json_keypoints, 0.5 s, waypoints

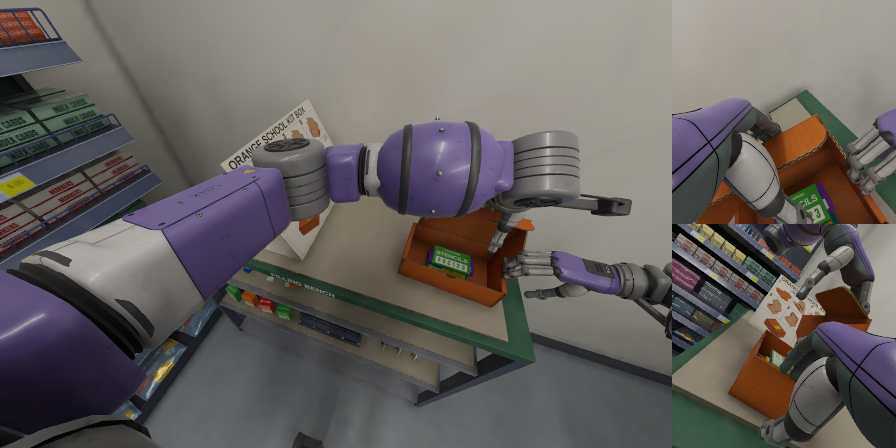R 494 -269 946, 4 54 -84, 6 84 54, 60, tips 15 9 124, 21 85 125, 4 85 125, -12 85 122. L 515 -162 1065, 4 -14 -99, -100 8 -5, 86, tips 15 3 124, 21 -98 125, 4 -98 125, -13 -98 121. Base. Head 20 46. Camera 123 28 1392, 65 24 -72, 34 -94 0
{"right": {"points": [488.5, -333.6, 1046.6, 491.4, -302.5, 924.0, 496.2, -235.0, 967.6], "thumb": [15.2, 9.3, 124.4], "index": [21.0, 84.7, 125.0], "middle": [4.1, 84.8, 125.3], "ring": [-12.0, 84.7, 121.6]}, "left": {"points": [511.1, -144.5, 1183.5, 462.6, -157.6, 1062.3, 568.1, -165.9, 1067.3], "thumb": [14.7, 3.1, 124.5], "index": [21.1, -97.5, 125.1], "middle": [3.8, -98.1, 125.4], "ring": [-12.7, -97.9, 121.4]}, "base": [0.0, 0.0, 0.000], "head": [0.351, 0.804]}

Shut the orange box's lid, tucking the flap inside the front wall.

{"right": {"points": [488.8, -332.5, 1043.0, 490.9, -301.5, 920.9, 496.0, -236.6, 961.6], "thumb": [15.3, 9.1, 124.4], "middle": [3.8, 77.4, 125.0], "ring": [-13.0, 84.7, 121.6]}, "left": {"points": [478.5, -142.3, 1163.0, 425.7, -154.9, 1044.0, 529.8, -163.1, 1044.5], "thumb": [14.8, 3.7, 124.7], "index": [20.4, -97.2, 125.3], "middle": [3.9, -95.6, 125.4], "ring": [-12.6, -97.7, 121.6]}, "base": [-0.1, 0.2, 0.000]}
